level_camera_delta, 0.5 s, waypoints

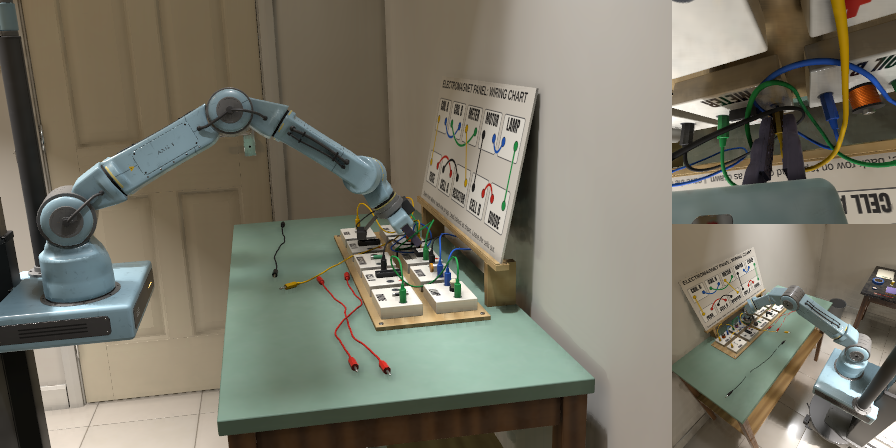R 159 442 1526, 57 82 5, -8 -1 100, 11. Base. Camera 1304, -1 25 97, 100 6 0

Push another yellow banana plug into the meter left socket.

R499518499500500501489 B500500500
